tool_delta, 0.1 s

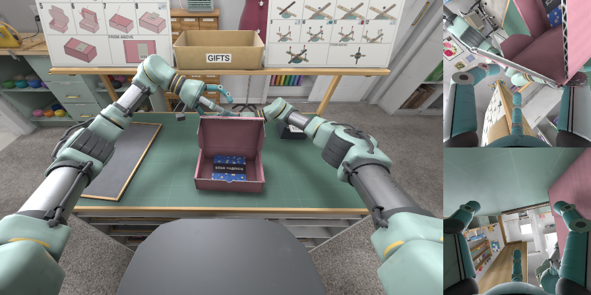R 10 466 542, -88 47 2, -34 -62 -71, 133, tips 0 -75 147, 64 37 147, -64 37 147. L 9 309 464, 87 47 -15, -46 88 8, 68, tips 0 44 146, 36 -21 145, -36 -21 146. Base. Head 0 46. Camera 542, 0 72 69, 100 0 0

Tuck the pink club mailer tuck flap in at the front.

R500500500500500500501t500500500i500500500m500500500 L512501504499504510506t500501501i504498501m496498501 B500500500 E500500
